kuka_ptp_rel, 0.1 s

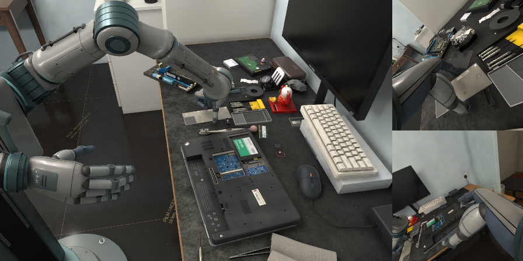R joints 143 42 59 143 25 46 -22, 410 88 270, 14 87 -48, 99 -13 6, 93, tips 15 -10 122, 21 103 119, 4 105 123, -13 105 119, -28 101 98. L joints 127 15 -37 87 -7 -55 125, 395 599 14, 0 -1 -100, 65 -76 0, 77, tips 15 -1 122, 23 -93 122, 7 -94 123, -9 -31 79, -19 -32 71. Torso joints 676. Camera 736 -168 691, -34 65 -67, 89 46 -1

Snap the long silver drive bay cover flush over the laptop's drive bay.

L: PTP_REL {A1 0.07, A2 -0.02, A3 -0.03, A4 0.02, A5 0.01, A6 -0.03, A7 -0.02}
L: GRIP(61.7)
L: SET_thumb({thumb_x -0.5, thumb_y -6.5, thumb_z -0.1})
L: SET_index({index_x 0.0, index_y 9.0, index_z 0.5})
L: SET_middle({middle_x 0.0, middle_y 5.6, middle_z -0.2})
